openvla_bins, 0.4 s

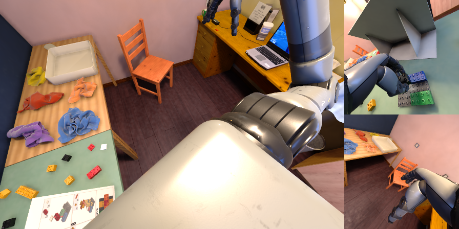R 166 -312 429, 0 51 86, -66 -64 38, 96, tips 17 -13 122, 29 106 123, 6 107 125, -18 107 121. L -510 676 354, 0 51 86, -57 71 -42, 27, tips 17 -24 123, 25 -68 124, 6 -67 124, -14 -43 56. Base. Camera 738, 0 -51 -86

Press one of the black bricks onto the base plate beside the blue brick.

128 128 128 128 128 128 255 128 128 128 128 128 128 128 128 128 128 128 128 121 100 141 128 158 179 33 128 128 128 128 128 128 128 128 128 128 128 128 128 128 128
